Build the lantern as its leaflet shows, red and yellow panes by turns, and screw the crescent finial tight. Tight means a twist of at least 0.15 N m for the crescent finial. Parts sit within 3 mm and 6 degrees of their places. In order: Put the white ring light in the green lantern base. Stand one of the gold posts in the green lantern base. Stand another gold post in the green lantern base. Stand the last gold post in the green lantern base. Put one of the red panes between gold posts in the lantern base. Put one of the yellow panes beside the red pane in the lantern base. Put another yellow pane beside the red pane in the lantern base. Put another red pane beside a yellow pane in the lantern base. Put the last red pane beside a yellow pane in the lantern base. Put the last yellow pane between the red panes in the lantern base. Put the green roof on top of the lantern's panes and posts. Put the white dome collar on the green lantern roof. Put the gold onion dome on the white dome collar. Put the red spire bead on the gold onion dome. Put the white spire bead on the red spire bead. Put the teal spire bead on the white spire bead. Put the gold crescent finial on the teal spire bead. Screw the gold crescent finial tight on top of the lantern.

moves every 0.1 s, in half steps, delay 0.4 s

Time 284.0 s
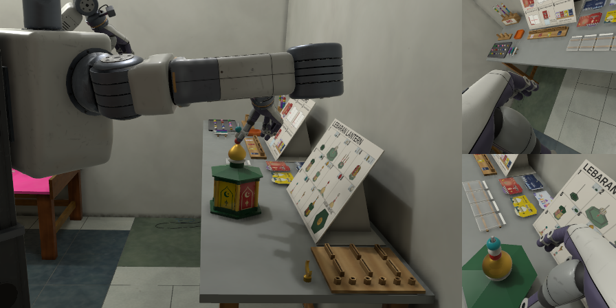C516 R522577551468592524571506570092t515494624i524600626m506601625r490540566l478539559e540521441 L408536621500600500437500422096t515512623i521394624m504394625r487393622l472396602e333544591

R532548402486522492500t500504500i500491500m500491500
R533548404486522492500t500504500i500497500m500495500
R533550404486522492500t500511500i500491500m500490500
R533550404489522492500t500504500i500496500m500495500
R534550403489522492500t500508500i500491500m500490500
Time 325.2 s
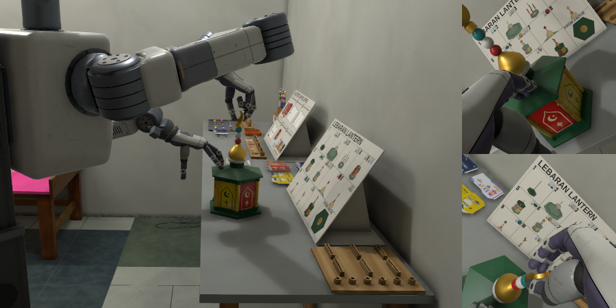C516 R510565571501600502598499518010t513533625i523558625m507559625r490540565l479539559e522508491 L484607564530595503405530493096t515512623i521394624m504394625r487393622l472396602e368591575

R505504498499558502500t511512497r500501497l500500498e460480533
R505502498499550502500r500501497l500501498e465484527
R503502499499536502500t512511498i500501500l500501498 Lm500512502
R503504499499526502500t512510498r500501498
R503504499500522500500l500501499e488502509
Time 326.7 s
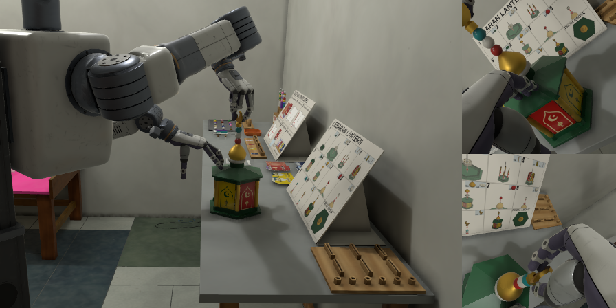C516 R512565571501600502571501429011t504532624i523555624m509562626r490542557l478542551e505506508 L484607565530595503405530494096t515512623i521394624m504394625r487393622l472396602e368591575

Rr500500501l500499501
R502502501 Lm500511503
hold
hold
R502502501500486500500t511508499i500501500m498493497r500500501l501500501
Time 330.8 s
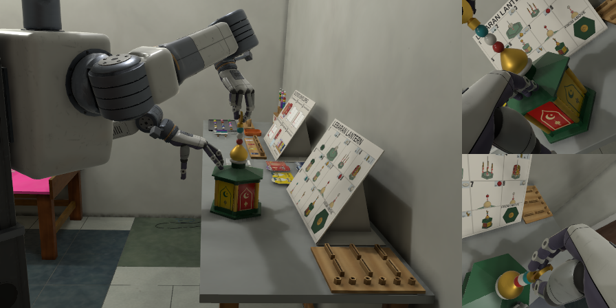C516 R512565571501600502560501420009t506535623i523555623m509566627r490541558l479541553e503507509 L484607565530595503405530493096t515512623i521394624m504395626r487393622l472396602e368591575

R499506493499430502500t508497501i501507502m498496498r500499507l501498505e531464460
R497504496498408499500t507498500l500499504
R498504499498398499500t506499500m498497499r500500504 L501518498
R497502501498410499500i500501500r500500502l500500502e541474445 Lm500508502
R499502502500448500500t501500500r500500502
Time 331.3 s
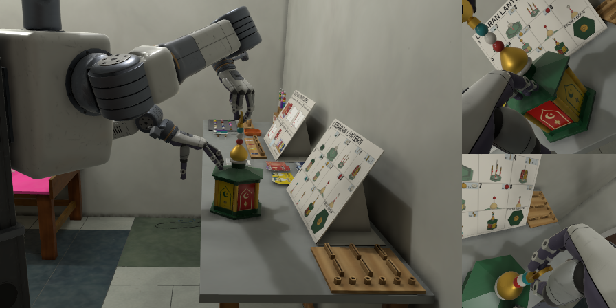C516 R512565570502600502567500426010t508535624i523555624m508565627r490541558l478541552e506505507 L484608565530596503405530493096t515512623i521394624m505394625r487393622l472396602e368591575

R501502503500482500500t499500500l500500502 L500520500
hold
Rl500500501
R502502501m501500500
L500520500m500509503
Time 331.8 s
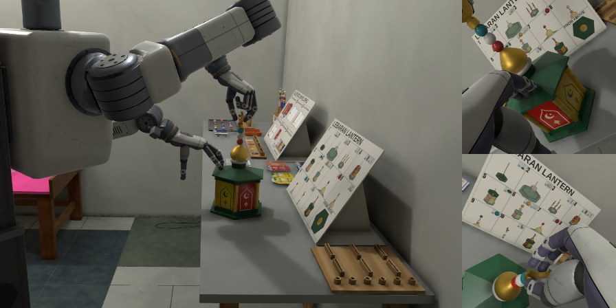C516 R511566569501600502600499493014t517532624i524561625m506561625r490540565l478540558e514498495 L484608564529596503405529493096t515512623i521394624m504393625r487393622l472396602e368591575

Rl501499501
Lm500510503
hold
Lm500511502
R504502502500498500500i500501500 Lm500512502
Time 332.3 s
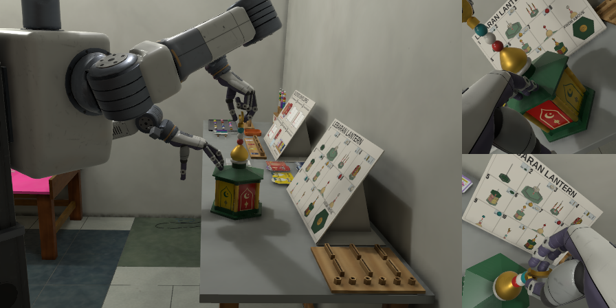C516 R511566569501600502600499494014t516532624i524561625m507562625r490540566l478540559e515498495 L484608564530595503405530493096t515512623i521394624m504392625r487393622l472396602e368591574

R501502503500486500500
R501502503500474500500t499498500i500503500m499502499 L499518502
R502502501500468500500 L501504503m500513502
R502498501500470500500t500496500i500504500m499504500 L502486501
R502484501500482500500t500497500 L502466501
R502466501t500494500i500505500m500506501e498480487 L497450501m500501500
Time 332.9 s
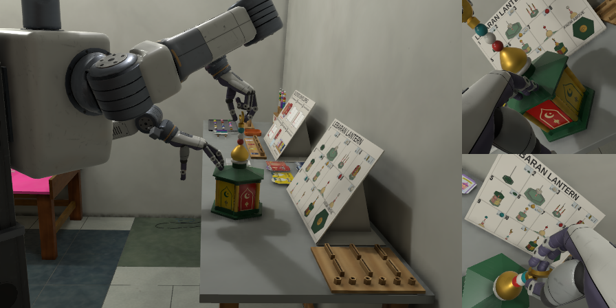C516 R511566569501600502600499497015t516532624i524562625m507562625r490540566l479539560e515498494 L484608564530595503405530494096t515512623i521394624m504392625r487393622l472396602e368591574

R498448499e491470488 L485450499m500492499
R497440496t500495500i500505500m501505500 L465462497m500490498
R501448489 L443474497
R505462478t500496500i500504500m500504500 L425480496
R508480456 L414480495
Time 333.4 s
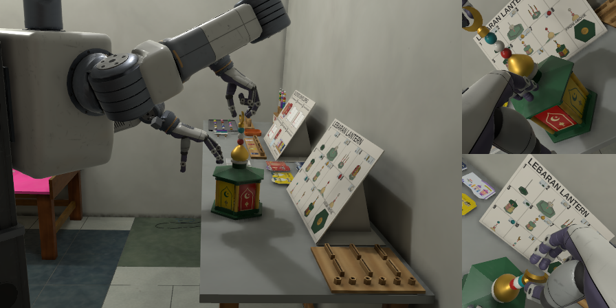C516 R512561570501600502599499517027t515526624i524568625m506568625r490540566l479539560e518496489 L483601565526596502404526493096t515512623i521394624m504403627r487393622l472396602e370588577

R513490434t500495500i500505500m500504500 L411478493
R516496415m500503500 L420478493
R516494407t500495500i500504500m500504500e532490420 L433482494
R515496413e526490421 L448488495
R515496426t500497500i500502500m500503500e521494432 L464492499
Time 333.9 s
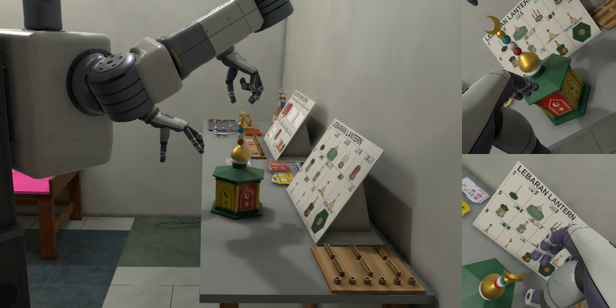C516 R512551563501600502599499517038t515520624i524573625m506574626r490540566l479539560e518490483 L466594564526596502404526493096t515512623i521394624m504394625r487393622l472396602e358585579

R510498447i500502500 L482498499
R506500463
R503500481
hold
hold
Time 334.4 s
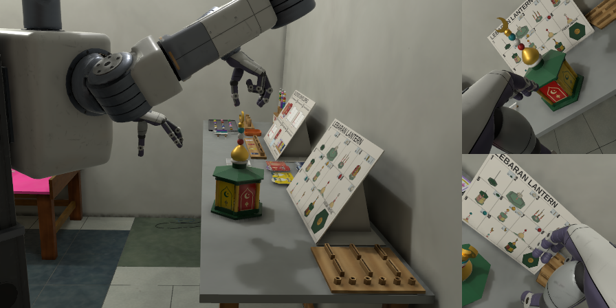C516 R516550542501600503599498517048t515515624i524578625m506579626r490540566l479539560e526488464 L452590562526597502404526493096t515512623i521394624m504394625r487393622l472396602e341578580

hold
hold
hold
R498500499
hold
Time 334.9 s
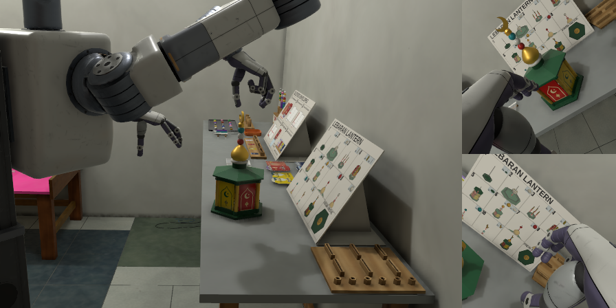C516 R517550539501600502599499517050t515515624i524579625m506579626r490540566l479539560e527488459 L452590562526597502404526493096t515512623i521394624m504394625r487393622l472396602e341578580

hold
hold
hold
hold
hold
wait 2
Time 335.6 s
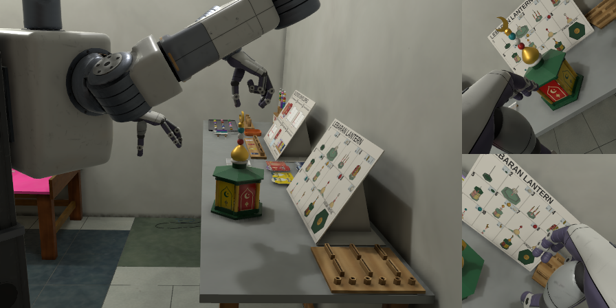C516 R516550539501600502599499517050t515515624i524579625m506579626r490540566l479539560e527488459 L452590562526597502404526493096t515512623i521394624m504394625r487393622l472396602e341578580

hold
hold
hold
hold
hold
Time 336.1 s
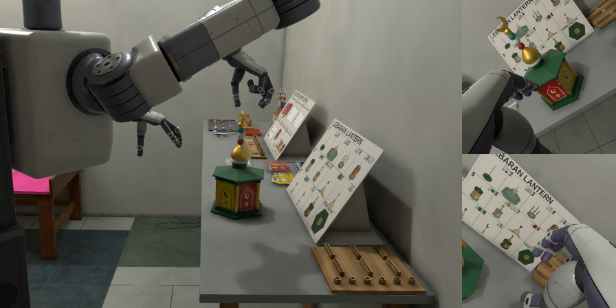C516 R516550539501600502599499517050t515515624i524579625m506579626r490540566l479539560e527488459 L452590562526597502404526493096t515512623i521394624m504394625r487393622l472396602e341578580

done
